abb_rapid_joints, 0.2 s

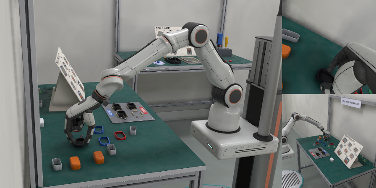R joints -6 31 89 -39 34 37, 778 46 825, -2 -1 -100, 96 -29 -1, 18, tips 21 38 176, 22 94 178, 9 62 97, -14 57 87, -30 57 78. Torso joints 389. Base. Camera 966 1349 1459, -31 -90 -31, -95 31 4
MoveAbsJ [-6.5,31.1,89.3,-39.1,33.9,37.1], vmax, fine, tool0;
g_MoveTo 18.5;
Set_thumb [21.1,38.2,176.5];
Set_index [21.9,94.0,178.0];
Set_middle [9.0,61.9,97.4];
Set_ring [-13.7,57.1,87.1];
Set_little [-29.8,57.0,78.0];
Set_torso [389.4];
Set_base [0.0,0.0,0.0];

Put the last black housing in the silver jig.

MoveAbsJ [-6.6,28.9,89.7,-40.7,36.6,38.9], vmax, fine, tool0;
g_MoveTo 3.4;
Set_thumb [22.2,52.5,173.5];
Set_index [23.6,79.8,174.6];
Set_middle [9.0,61.9,93.4];
Set_ring [-13.7,58.1,83.1];
Set_little [-29.8,58.0,75.0];
Set_base [-0.2,0.1,0.0];
